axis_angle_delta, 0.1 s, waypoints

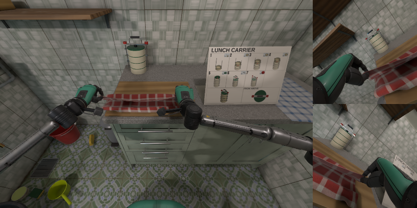R 554 -103 990, 63 0 -78, 78 -1 63, 0, tips 15 40 125, 16 53 126, 6 45 63, -10 43 56, -22 42 51. L 556 282 993, 63 -3 -77, -77 0 -63, 0, tips 17 -42 122, 19 -54 124, 6 -45 63, -10 -43 56, -22 -42 51. Base. Head 0 40. Camera 114 0 1363, 72 0 -69, 0 -100 0

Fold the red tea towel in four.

right position: -1.0 0.0 -1.1; rotation: -0.04 -1.00 0.01 1.1; gripper: 0.1; thumb: 0.3 2.4 -1.0; index: 0.5 -2.4 -1.1; middle: 0.0 -0.1 0.0; ring: 0.0 0.0 0.0; little: 0.1 -0.1 0.1
left position: -1.0 0.0 -1.0; rotation: -0.03 -1.00 0.04 0.8; thumb: 0.0 -1.3 -0.5; index: 0.1 1.4 -0.6; middle: 0.0 0.1 0.1; ring: 0.0 0.0 0.0; little: 0.1 0.1 0.1
base: 0.0 0.0 0.0
head: -0.9 -0.1
